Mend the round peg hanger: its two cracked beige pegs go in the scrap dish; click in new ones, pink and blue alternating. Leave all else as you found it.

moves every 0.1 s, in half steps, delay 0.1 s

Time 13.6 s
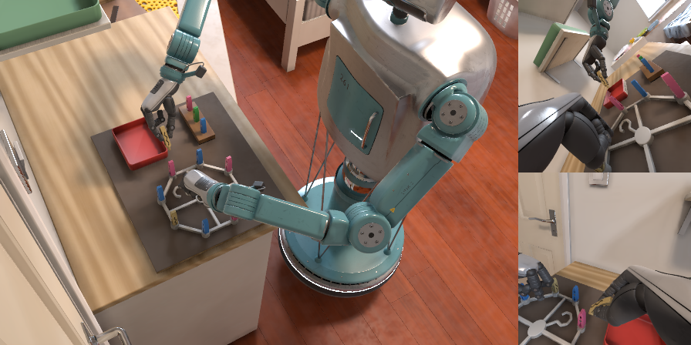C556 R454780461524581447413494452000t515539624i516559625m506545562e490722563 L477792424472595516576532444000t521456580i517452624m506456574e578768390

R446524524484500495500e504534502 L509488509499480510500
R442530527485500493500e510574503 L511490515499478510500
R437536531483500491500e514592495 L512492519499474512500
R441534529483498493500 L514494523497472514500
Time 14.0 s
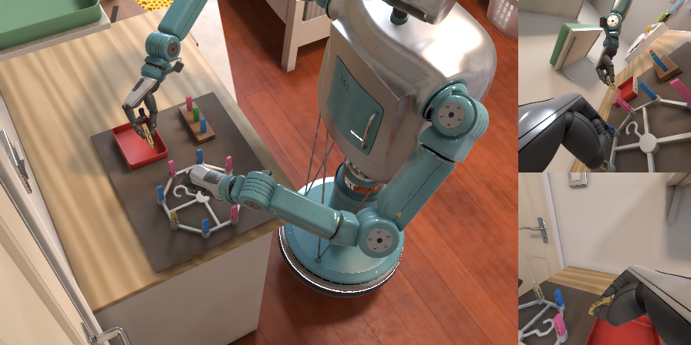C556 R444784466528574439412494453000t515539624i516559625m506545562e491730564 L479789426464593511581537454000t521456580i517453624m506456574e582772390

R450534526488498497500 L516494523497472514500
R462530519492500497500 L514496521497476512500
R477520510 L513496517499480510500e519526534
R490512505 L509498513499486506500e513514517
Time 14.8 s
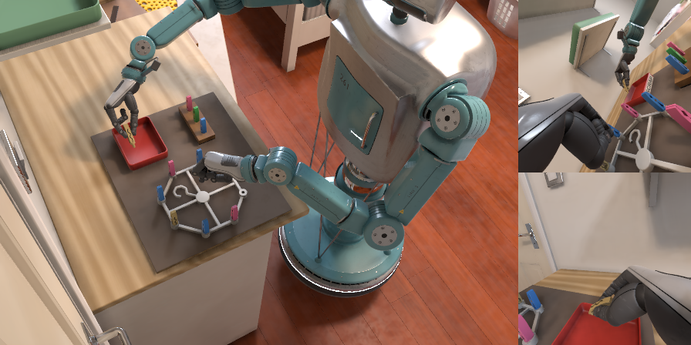C556 R432792472531567432412493453000t515539624i516559625m506545562e493745558 L483787432451587498585547475000t521456580i517453624m506456574e589781400

hold
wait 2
R502500500
hold
hold
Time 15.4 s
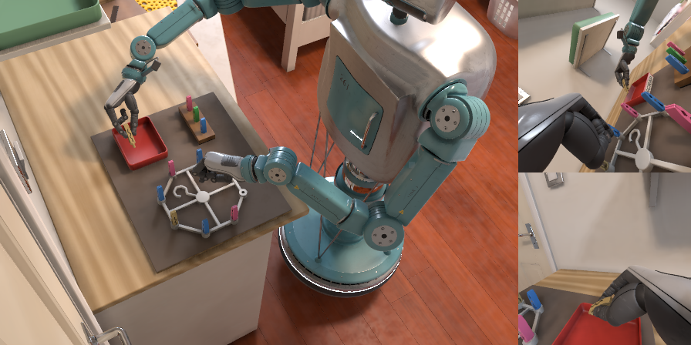C556 R432792471531567432412493453000t515539624i516559625m506545562e493745558 L483787432451587498585547475000t521456580i517453624m506456574e589781400

R500500500
hold
R500502500
R500516500
R500532500500498500500
R500538500
R500532500t503520492i503481492
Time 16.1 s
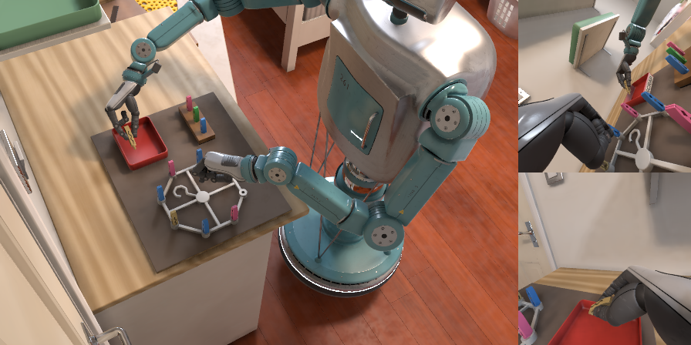C556 R432796472532567433412493452000t515539624i516559625m506545562e494748556 L483787432451587498585547475000t521456580i517453624m506456574e589781400

R500522500t501507498i501493498
R500514500t500499500i500501500
R500508500t500499500i499501500
Rt500498500i499501500
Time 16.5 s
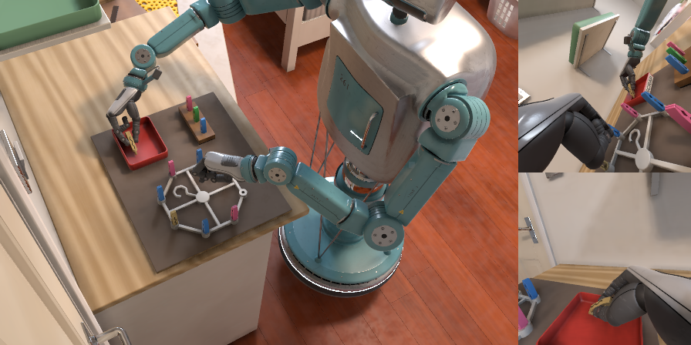C556 R432801472532567433412493452001t515537624i517561626m506545562e494750554 L483787432451587498585547475000t521456580i517453624m506456574e589781400

Rt501498500i500502500
Rt500493500i500505500m500500502
Rt500493500
R500498500i499503500m500499506
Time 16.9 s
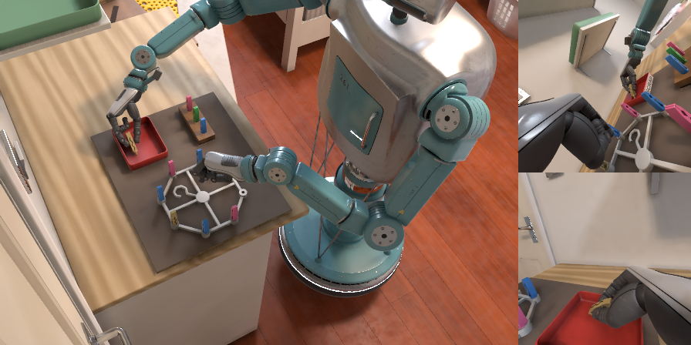C556 R432801472532567433412493452007t515533624i516564626m506545563e494750554 L483787432451587498585547475000t521456580i517453624m506456574e589781400

R500484500i499500500m500500506
R500468498m500499504
R498464482502500502500m500500502
R497470460508500505500t500498500i500501500m500500502
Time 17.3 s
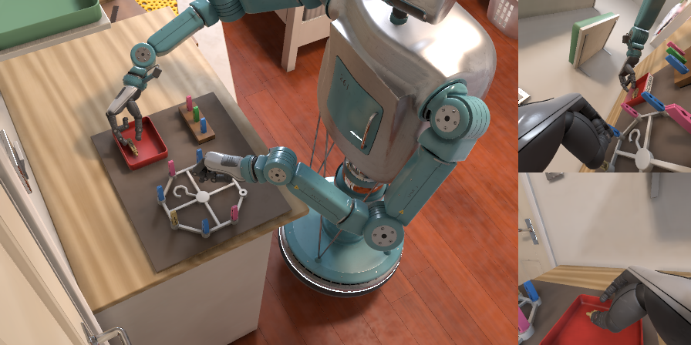C556 R432797471532567433412493452011t515529624i515566626m507544569e493747556 L483787432451587498585547475000t521456580i517453624m506456574e589781400

R510472431517500509500t500495500i500504500
R523472414525502514500m500500502e467424463
R534474410529502514500m500500502
R535478417529502514500m500500502
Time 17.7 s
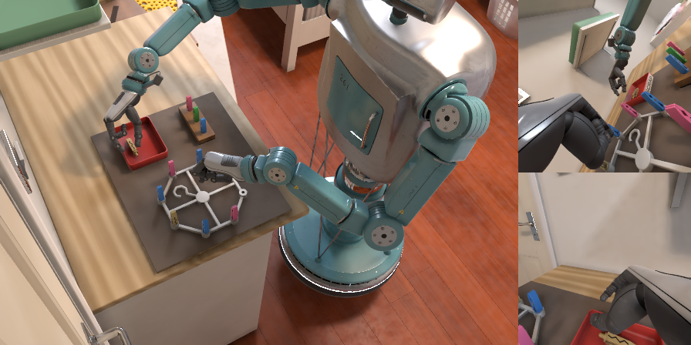C556 R435791456526578442413493452017t515524624i515569626m507544571e487733547 L483787432451587498585547475000t521456580i517453624m506456574e589781400

R539482423529502514500m500500502
R540482425529502514500
R543484423531504515500m500500502
R547486418531504517500
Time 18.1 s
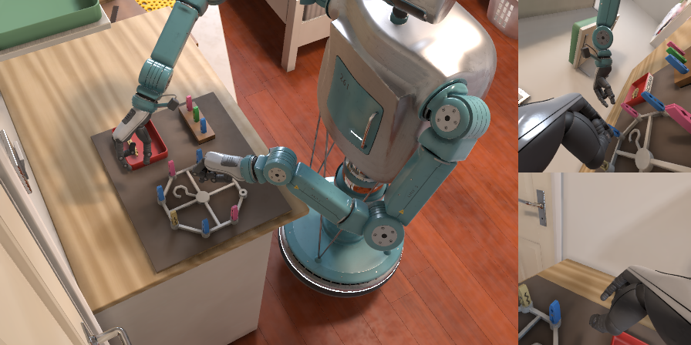C556 R443787440516590460413494451018t515524624i515570626m507544573e485718531 L483787432451587498585547475000t521456580i517453624m506456574e589781400

R551486414533504519500e517470399
R557486414533504519500e525472388
R559490419531504517500e533486390
R558494427529502514500e538504403
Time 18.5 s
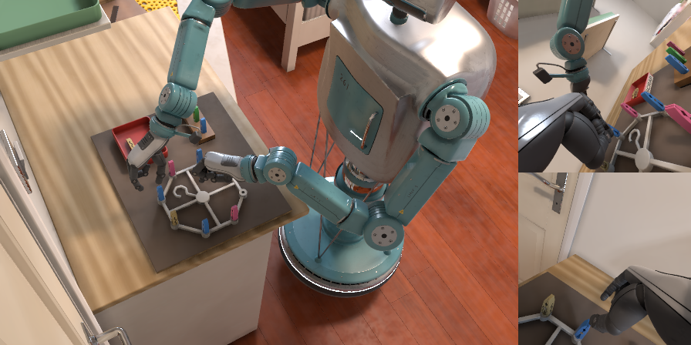C556 R454785423503598482413494452018t515524624i515570626m507544574e490713509 L483787432451587498585547475000t521456580i517453624m506456574e589781400

R555500440523502512500
R550506460515500507500
R536508477508500505500
R521508492504500502500
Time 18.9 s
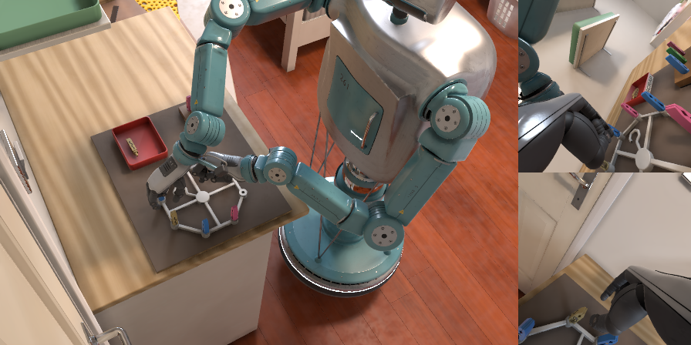C556 R465785413496600496413495452018t515524624i515570626m507544574e496715496 L483787432451587498585547475000t521456580i517453624m506456574e589781400

R510506499
hold
hold
R500500500
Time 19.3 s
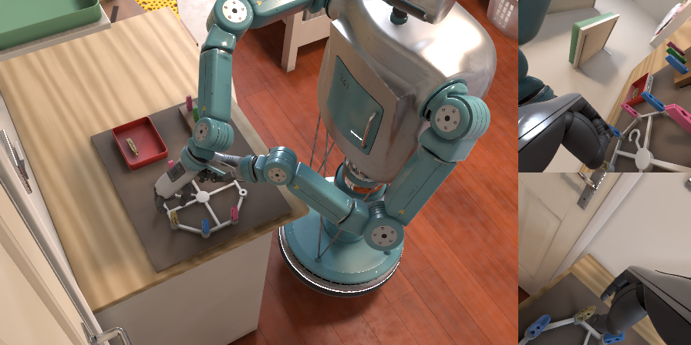C556 R467786412495600497413494452018t515524624i515570626m507544574e496715495 L483787432451587498585547475000t521456580i517453624m506456574e589781400

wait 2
L500526500498498502500
L500554500
L500570500500498500500
R500504500t500503500i500496500 L500568498500498500500
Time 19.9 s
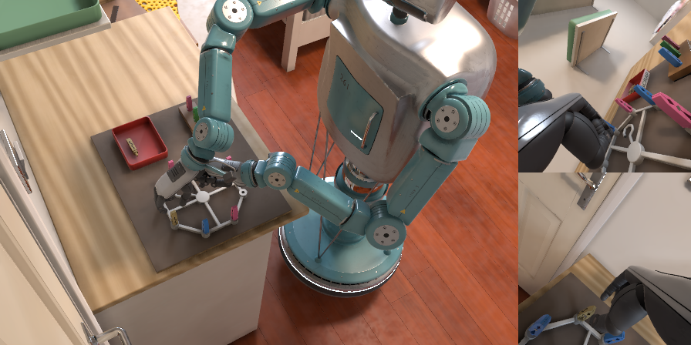C556 R467786412495600497413494452018t515524624i515570626m507544574e496715495 L483796432451587497585547476000t521456580i517452624m506456574e592784402

R500522498t500505500i500494500 L500556500
R498540498500498500500t500505500i500494500 L500542500
R498548498t500505500i500494500 L500530500
R498544498t500504500i500494500 L500526500
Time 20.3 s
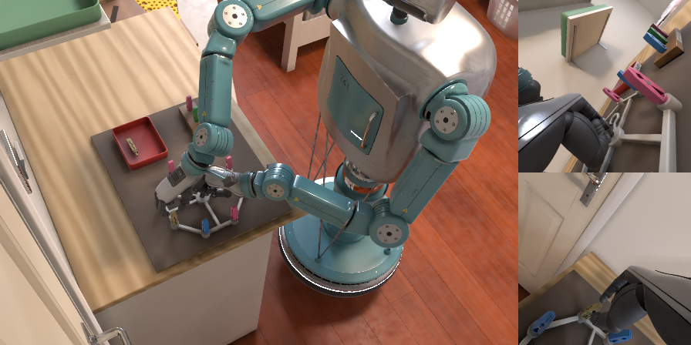C556 R466793412495600497413495451010t515529624i515563626m507544574e497720494 L483805432450587497585548476000t521456580i517453624m506456574e594785404

R498534498t500504500i501493500 L502526500
R498522500t500504500i501493500 L500528500
R498510500t500505500i500499499 L500528500
Rt500505500i500500499
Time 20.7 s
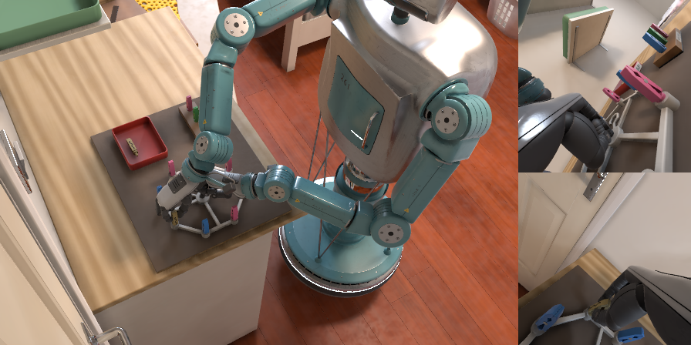C556 R466797412495600497413494451003t515534624i516559626m507544574e498723493 L483805432449586497584549477000t521456580i517452625m506456574e595786405

R498504500t500505500
Rt501508497i502486496m500500499
Rt502517493i504476492m500500497
Rt503525488i506469486
Rm500500497
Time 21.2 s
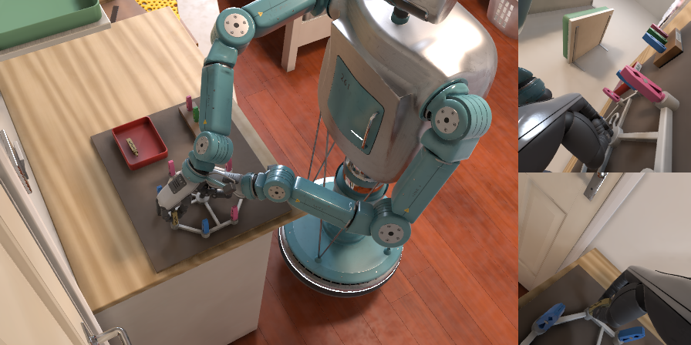C556 R466798412495600497413494451000t516536624i516557626m507544573e498723493 L483805432449586497584549477000t521456580i517452625m506456574e595786405

R500496500i505472486m500500497 L500532500
R498492500m500500497 L500534500
R498484500m500500497
R498474498e498478500
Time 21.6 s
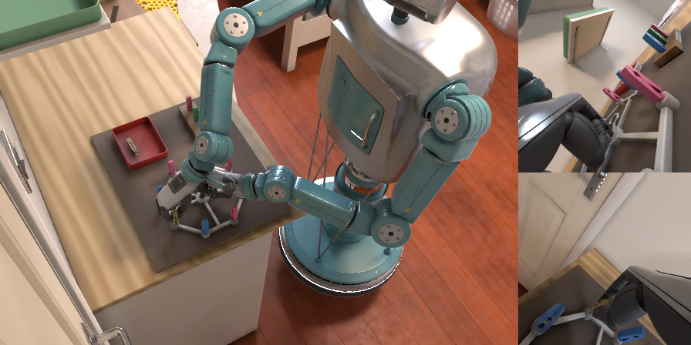C556 R466797412495600497413494451000t516536624i516556626m507544569e497723493 L483805432448585497583550477000t521456580i517452625m506456574e595786405

R498464498t503526489m500500497e498470502
R498458498
R496466504500500498500 L500534500
R489464511496500496500m500500497 L498532500
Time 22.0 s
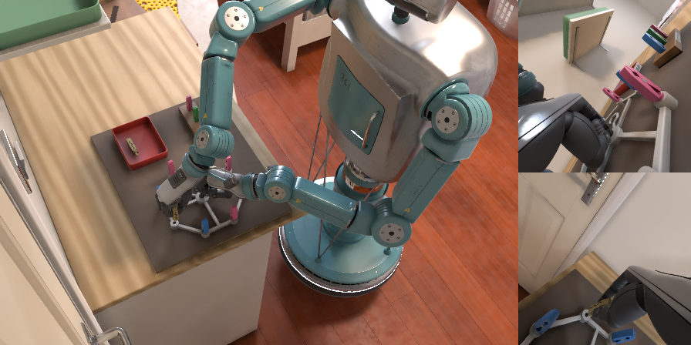C556 R467790412495600497413494451000t515536624i516556626m507544566e497717494 L483805432448585497583550477000t521456580i517450625m506456574e595786405

R481452533489500491500 L498520500i501503499
R473442556479498488500 L498506498
R463454581471498484500e451472626 L498484498
R460472595467498481500e460488641 L502460498
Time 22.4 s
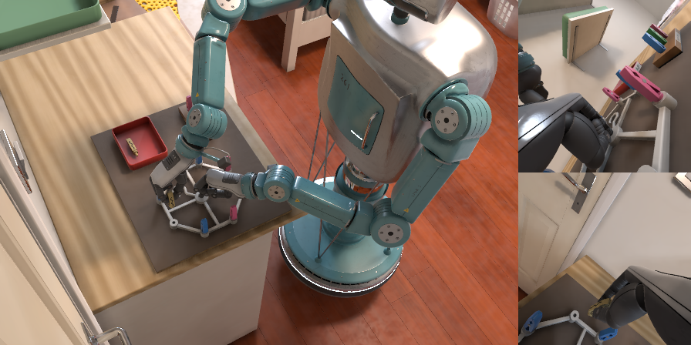C556 R464781418500599489413494451000t515536624i516556626m507544564e491712505 L483805432450586497584549477000t521456580i517450625m506456574e595785405

R457490603467498481500e472508640 L511434487i500502499
R457502605467498481500e486522637 L520424474i499500500
R457516603467498481500e499528628 L534430455
R460522599469498483500e509528611 L543440443
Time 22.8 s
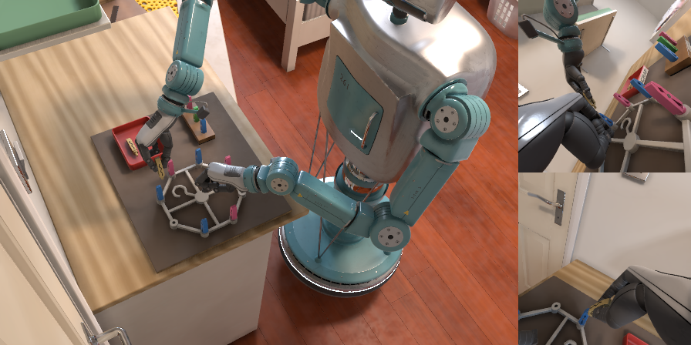C556 R454778441514592463413494451000t515536624i516556626m507544564e485714541 L486792428451587497585547477000t521456580i517453624m506456574e595782397

R467524586475498486500e511518581 L543456443
R472522568479498488500e511512555 L538470451
R473520558481500488500e512524547 L534478455
R475524556481500488500e519560556 L536482455
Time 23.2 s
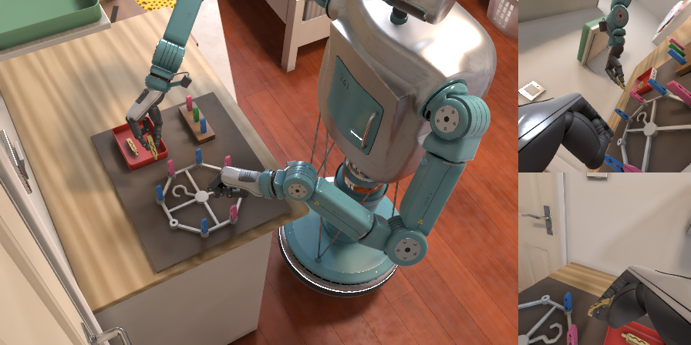C556 R449782455523583449413494451000t515536624i516556626m507544564e487717553 L494783418451587497585547477000t521456580i517452624m506456574e600779389

R475528560479500488500 L540482449
R473530564479498488500 L543484445
R475528560481498492500 L547486440
R480530552486498495500 L552490434
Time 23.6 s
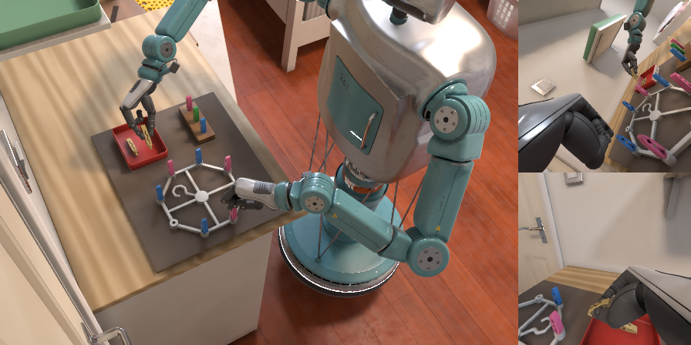C556 R443787468530572438412495452000t515536624i516556626m507544564e492733564 L502779408451587497585547476000t521456580i517452624m506456574e610775380

R487526537492500497500 L547496438
R492518519496500498500 L538502449
R498510506 L525506468
R498504500 L514510481
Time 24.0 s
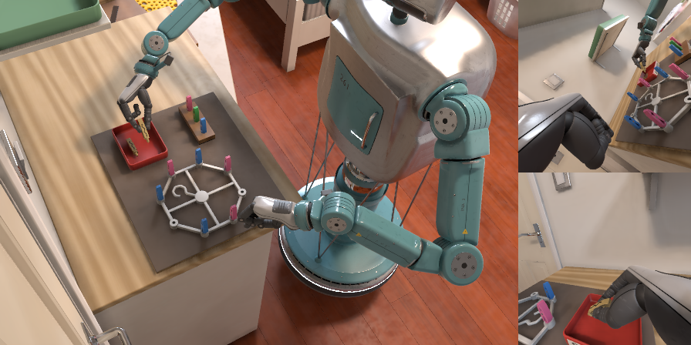C556 R440792476532567433412494452000t515536624i516556626m507544564e496742567 L512778394451587497585547476000t521456580i517452624m506456574e624766371

R500502500 L507510491
hold
hold
hold
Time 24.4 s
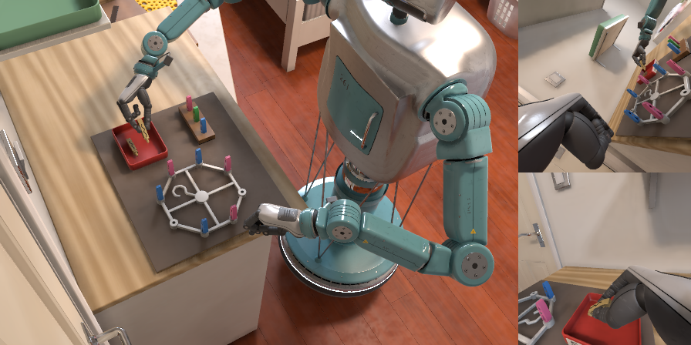C556 R440792476532567433412494452000t515536624i516556626m507544564e496742567 L514780393451587497585547476000t521456580i517452624m506456574e626765371

R500516500500500502500
R502532500
R502538498
R502532498t502520492i504479491m500501499
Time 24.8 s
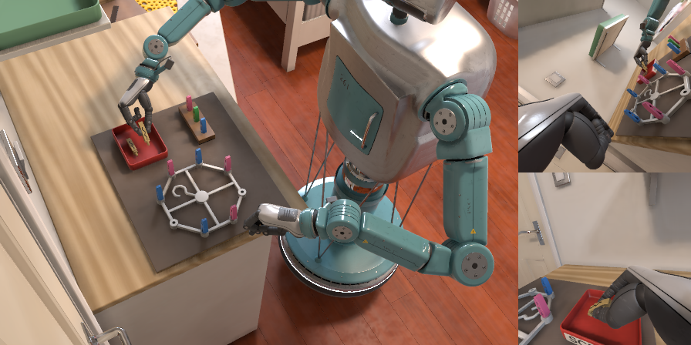C556 R440796476532567433413493452000t515536624i516556626m507544564e496744566 L514780393451587497585547476000t521456580i517452624m506456574e626765371

R500522500t500507498i501493498m500500499
R500514500t500499500i500501500m500499500
Rt500499500i500501500m500499501
R500502500t500498500i500502500
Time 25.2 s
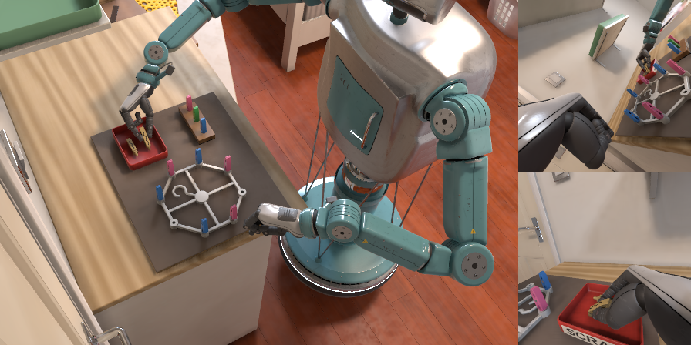C556 R440800476532567433413493452002t515534624i516558626m507544563e497748565 L514780393451587497585547476000t521456580i517452624m506456574e626765371

Ri500502500
Rt500495499i499506499m500500501
Rt500494500i499507499m500500505
R500498500t500496500i499505499m500500504
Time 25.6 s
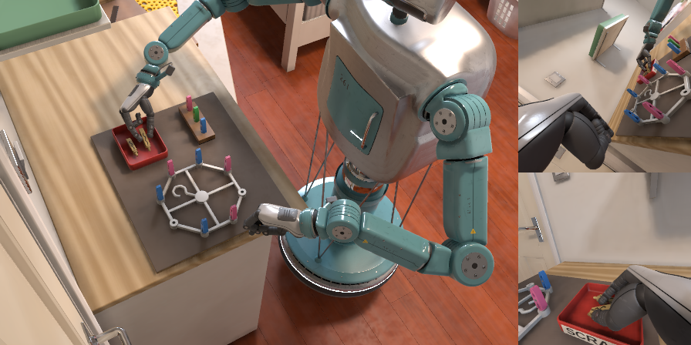C556 R440801476532567433413493452009t515530624i515563625m507544565e497748565 L514780393451587497585547476000t521456580i517452624m506456574e626765371

R500482500i500502500m500498505
R500460500t500501500m499500506
R506438504509500507500t500501500
R513426509521500512500t500498500i500503500e485404533
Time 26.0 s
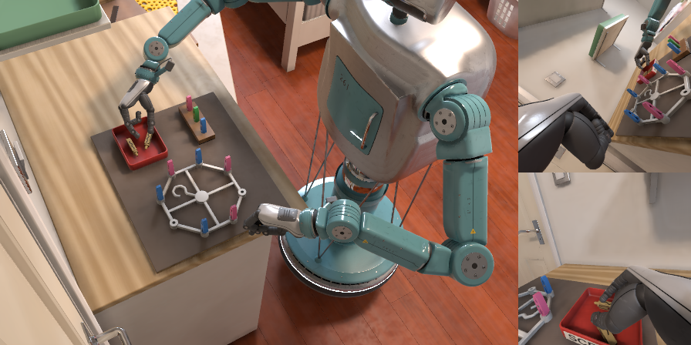C556 R440793476530569435413493452011t515529624i515565625m506543572e496742568 L514780393451587497585547476000t521456580i517452624m506456574e626765371

R523426518529502514500t500495500i500505500m500500502e489388533
R532438527531504515500i500504500
R541452534531502515500m500500501
R545466538533502515500
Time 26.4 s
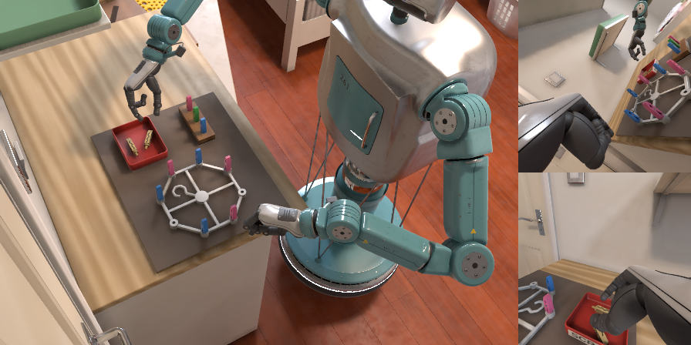C556 R447780482521584450413493451017t515524624i515569625m506543574e496721575 L514780393451587497585547476000t521456580i517452624m506456574e626765371

R549480542533504517500
R550488544533504517500
R550498544533502517500
R550506544533502517500
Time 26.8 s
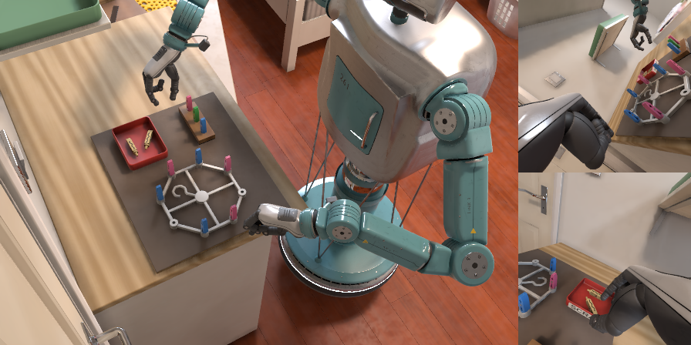C556 R456778491510594469412494452018t515524624i515570625m506543574e501718582 L514780393451587497585547476000t521456580i517452624m506456574e626765371

R549514542531502515500
R545518538531502515500
R539522533525502512500
R532524529519502510500
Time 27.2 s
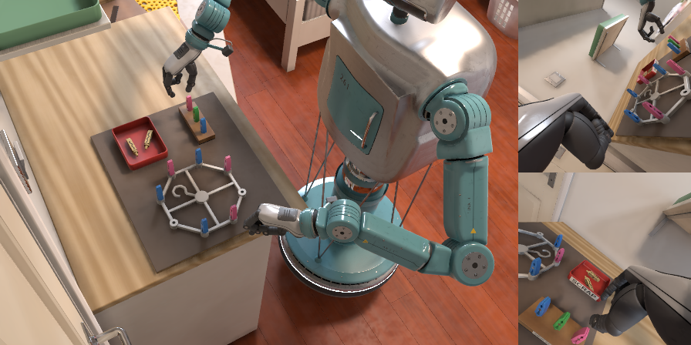C556 R465781500498600490412494452018t515524624i515570625m506543574e504719586 L514780393451587497585547476000t521456580i517452624m506456574e626765371

R522522520512500505500
R513518509
R506510502
hold
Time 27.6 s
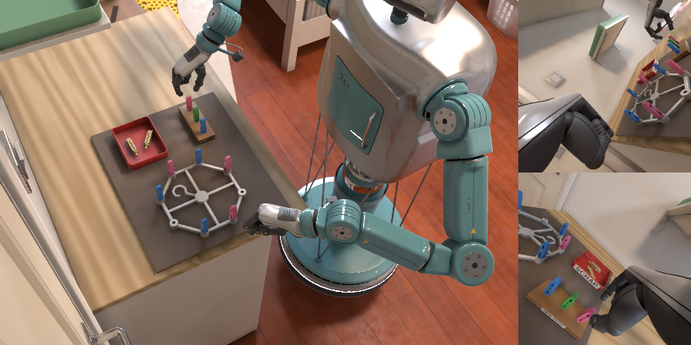C556 R469785504495600497412494452018t515524624i515570625m506543574e505720587 L514780393451587497585547476000t521456580i517452624m506456574e626765371

R500500500
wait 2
R500522500t500505500i499495500
R500542500502502500500e489506489
R500550500i500495500e487508487
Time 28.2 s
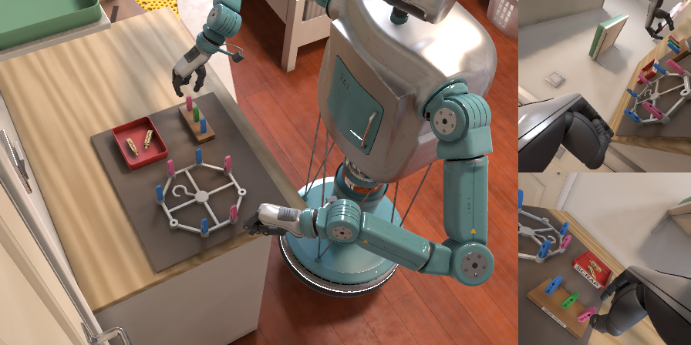C556 R469788504495600497412495452015t515526624i515568625m506543574e504721586 L514780393451587497585547476000t521456580i517452624m506456574e626765371

R498542500t500504500i500494500e489508487
R500532500t500503500i501495500
R502520500t500503500i501494500
R500508500t500503500i501494500
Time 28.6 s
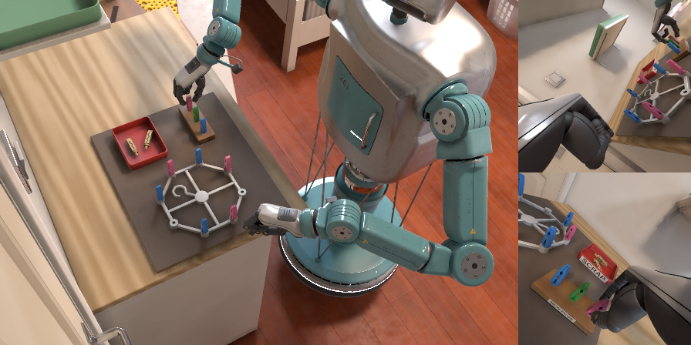C556 R469796504495600498412495453008t515530624i515562626m506543574e503722585 L514780393451587497585547476000t521456580i517452624m506456574e626765371

Rt500504500i500495500
R500500500t500504500i500494500
Rt500501500i500498499
Rt501511497i502487495m500500498
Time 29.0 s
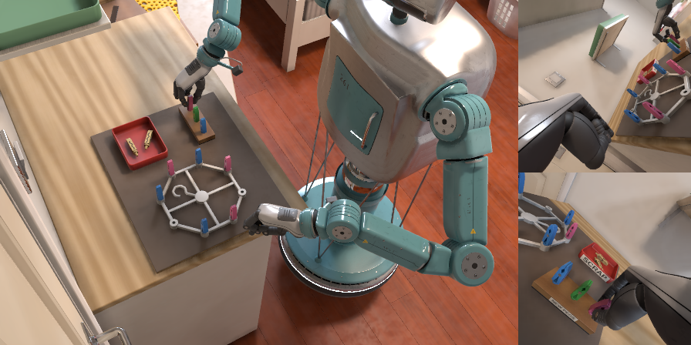C556 R469797504495600498412495453003t515533624i516557626m506543574e503723584 L514780393451587497585547476000t521456580i517452624m506456574e626765371

Rt503523491i505476488m500500497
R500498500t504531486i506470484m500500497
R500488500m500500497
R500472498t504530486i506470484m500500497
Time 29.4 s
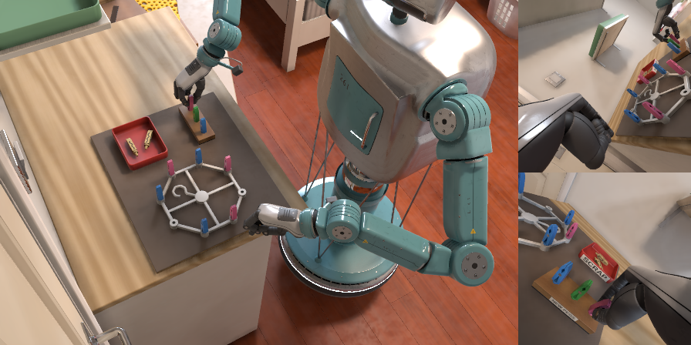C556 R469796504495600498412495453000t515534624i516555625m506544572e503722585 L514780393451587497585547476000t521456580i517452624m506456574e626765371

R499452488m500500497
R498436472m500500497
R497436444
R497444421m500500497e451474434
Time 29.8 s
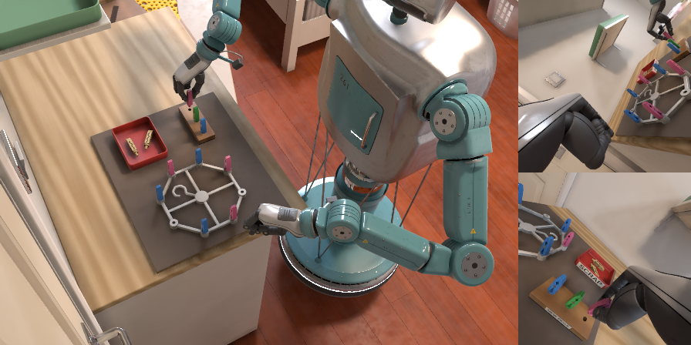C556 R469786500495600498412495453000t515535624i516555625m506544568e500719582 L514780393451587497585547476000t521456580i517452624m506456574e626765371

R496460407500498498500
R494472399m500500497
R495482397
R497490395m500501497
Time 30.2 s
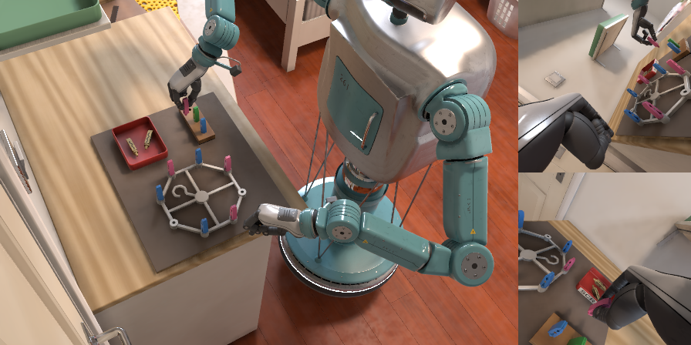C556 R468778480496600498412496452000t515535624i516555625m506544565e490715562 L514780393451587497585547476000t521456580i517452624m506456574e626765371

R497496395500498502500e471492395
R497502395e479494396
R495504397e486502399
R495510397e494510399
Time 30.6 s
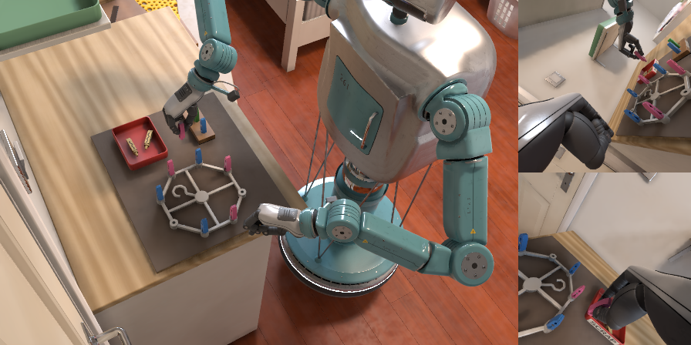C556 R467777458496600499413495452000t515535624i516555625m506545563e485715540 L514780393451587497585547476000t521456580i517452624m506456574e626766371

R495512397e502512400
R497516397498498500500e508514400
R497520397e516518403
R494524399
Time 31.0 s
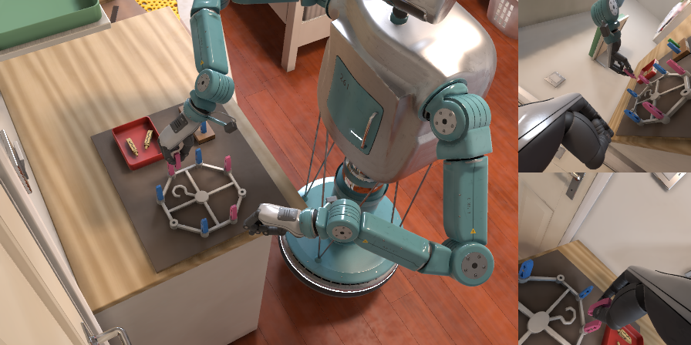C556 R466780436496600498413496451000t515535624i516555625m506545563e486718518 L514780393451587497585547476000t521456580i517452624m506456574e626766371

R494528403
R495534413
R496536431
R498536454
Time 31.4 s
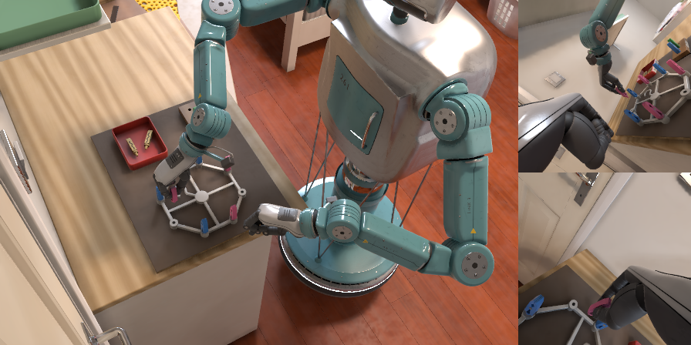C556 R466785418496600498413496451000t515535624i516555625m506545563e492723504 L514780393451587497585547476000t521456580i517452624m506456574e626765371

R498530478
R499522494
R498512500
hold
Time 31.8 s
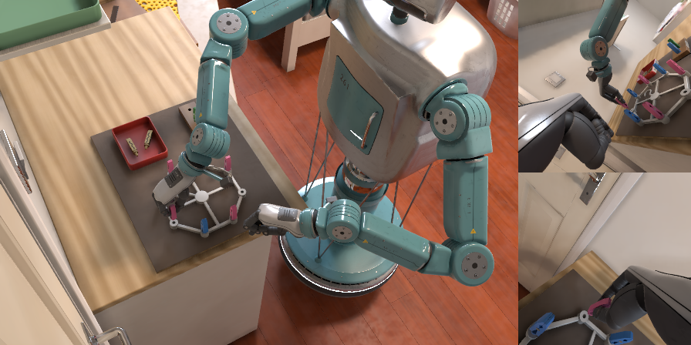C556 R465792412496600498413496451000t515535624i516555625m506545563e496727497 L514780393451587497585547476000t521456580i517452624m506456574e626765371

hold
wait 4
R500502502
R500506502500498498500
R500508502
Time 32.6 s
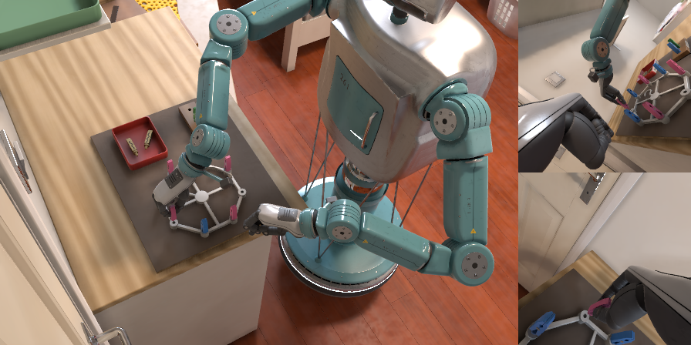C556 R465792412496600498413495451000t515535624i516555625m506545563e496728497 L514780393451587497585547476000t521456580i517452624m506456574e626765371

R500508500500500496500
R500510500
R500510500
R498510500
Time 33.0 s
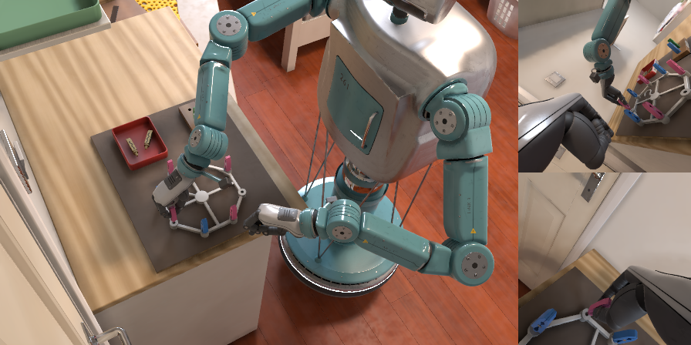C556 R465794412498600498413497451000t515535624i516555625m506545563e496729497 L514780393451587497585547476000t521456580i517452624m506456574e626765371

R498510500
R500510500
R502512502e500498496
R502516502
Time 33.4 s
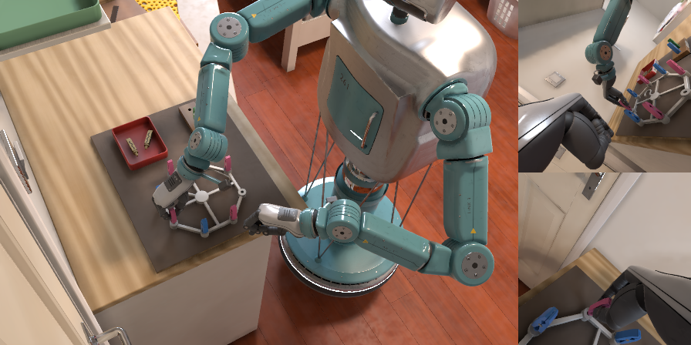C556 R465796412498600498413497450000t515535624i516555625m506545563e497730496 L514780393451587497585547476000t521456580i517452624m506456574e626765371

R502518502
R502522504
R502522504
R502526504
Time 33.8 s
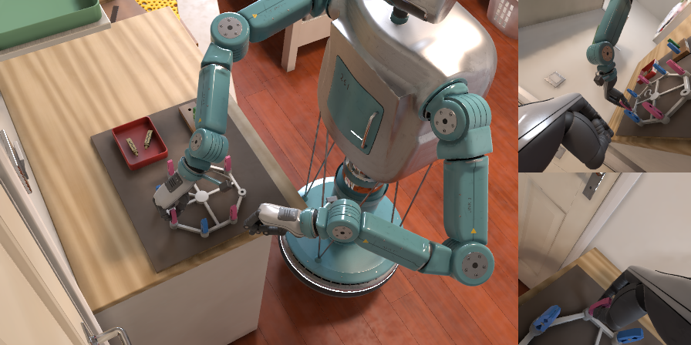C556 R465797412497600497413496450000t515535623i516555625m506545563e497730496 L514780393451587497585547476000t521456580i517452624m506456574e626765371

R502530504
R501534506
R503538506
R501538506
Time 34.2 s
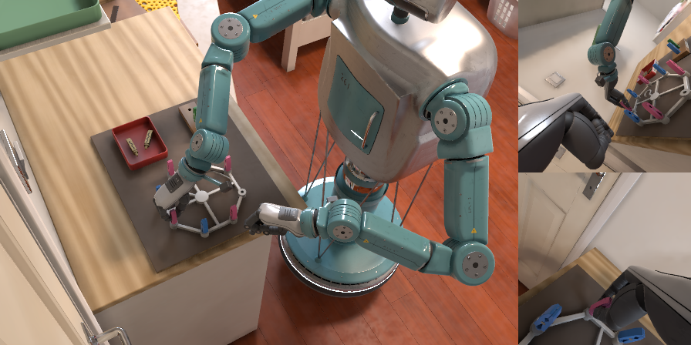C556 R465798412497600497413496450000t515536623i516556625m506545563e497731496 L514780393451587497585547476000t521456580i517452624m506456574e626765371

R503538506
R498502500502500498500
hold
hold
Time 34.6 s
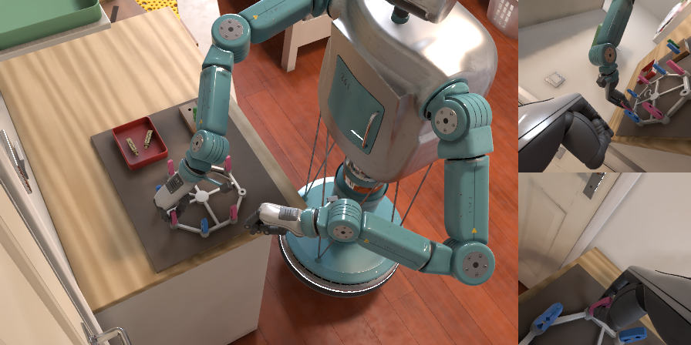C556 R465798412498600497413497450000t515535623i516555625m506545563e497731496 L514780393451587497585547476000t521456580i517452624m506456574e626765371

R502504502
hold
hold
R502502504502500498500t502520493i503479491
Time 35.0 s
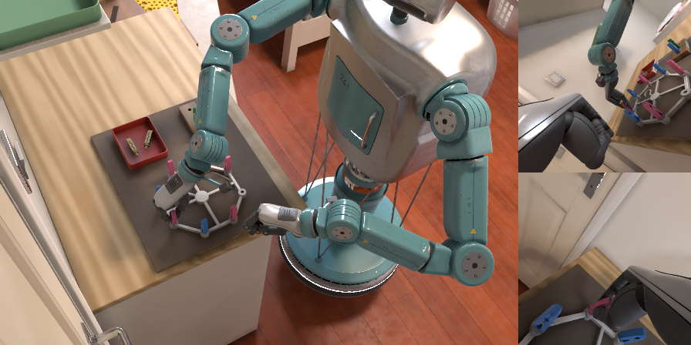C556 R465798412497600497413496450000t515535623i516555625m506545563e497731496 L514780393451587497585547476000t521456580i517452624m506456574e626765371

Rt501505499i501495499 L500502500
R500500502t500499500i499500500
R500496502t500499500i498501500
R500482502t500498499i499501499
